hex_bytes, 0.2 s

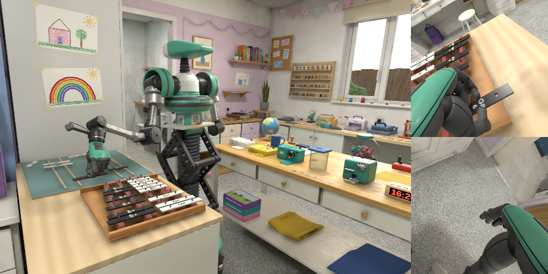R -193 379 2002, 27 96 -5, -74 24 63, 96, tips 15 -12 123, 21 106 124, 4 106 125, -13 107 122, -28 104 102. L -428 363 937, -19 97 -13, -61 -2 79, 8, tips 19 -30 107, 18 -62 108, 7 -45 62, -10 -42 56, -22 -41 51. Base. Camera 442, 1 20 98, 100 -3 0

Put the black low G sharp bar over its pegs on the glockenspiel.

8008008008008008000008008008008008008008008008008008008008008008007495DF7D8800800800FFF800800800800800800800800800800800800800800800800800800
